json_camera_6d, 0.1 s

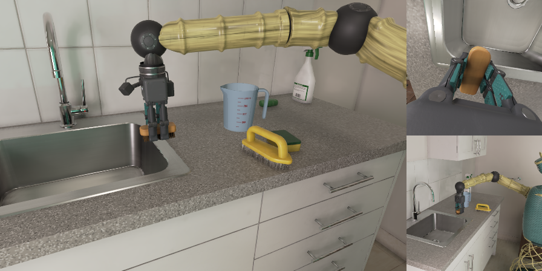R -123 -13 736, 1 92 40, -32 -38 87, 34. Camera 1271, 3 -92 -40
{"arm": {"position": [-0.123, -0.013, 0.736], "rotation": [-0.949, 0.135, -0.286, -0.316, -0.378, 0.870], "gripper": 0.034}}

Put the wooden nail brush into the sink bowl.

{"arm": {"position": [-0.168, 0.016, 0.730], "rotation": [-0.958, 0.122, -0.258, -0.285, -0.388, 0.876], "gripper": 0.000}}
